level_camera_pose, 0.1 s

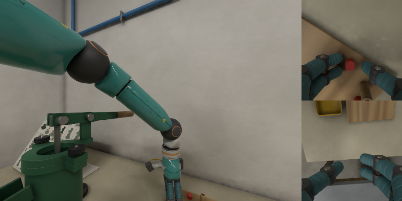R 335 -4 78, -1 100 1, 44 0 90, 24, tips 0 -21 146, 12 20 147, -12 20 147. L 65 329 360, 0 100 -1, -10 1 99, 28, tips 0 23 145, 12 -22 146, -12 -22 146. Base. Head 25 0. Camera 355, 0 0 100, 100 0 0
R584499270499600501544500590024t500500500i500500500m500500500 L516582340500600499490501599028t500500500i500500500m500500500 B500500500 E500500

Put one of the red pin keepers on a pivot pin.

Rt500500499 L516582340499600499490501599020t500496500i500504500m500505500
